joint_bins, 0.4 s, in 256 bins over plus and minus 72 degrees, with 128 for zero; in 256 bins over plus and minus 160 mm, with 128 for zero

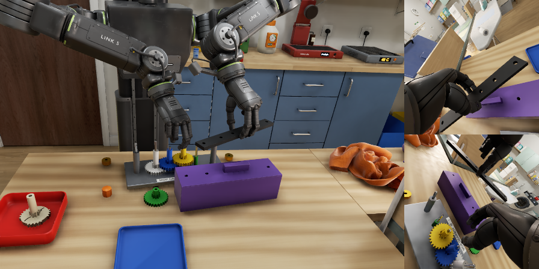R joints 109 25 -116 116 57 -55 82, 489 -3 109, 2 0 -100, 92 39 1, 25, tips 13 21 105, 20 58 106, 6 58 105, -8 34 55, -18 33 50. L joints 121 24 -123 99 77 -70 99, 581 113 177, 0 0 -100, -92 -39 0, 23, tips 12 -22 105, 20 -57 105, 6 -57 105, -9 -36 47, -18 -35 43. Torso joints 713. Base. Camera 1121 -181 481, -83 32 -47, 32 94 7

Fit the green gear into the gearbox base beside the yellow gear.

122 135 120 111 131 145 109 79 128 128 128 128 128 128 128 128 128 128 128 128 128 128 128 128 128 128 128 128 128 128 25 128 128 128 128 128 128 128 128 128 128 128 128 128 128 128 128 128 128 128
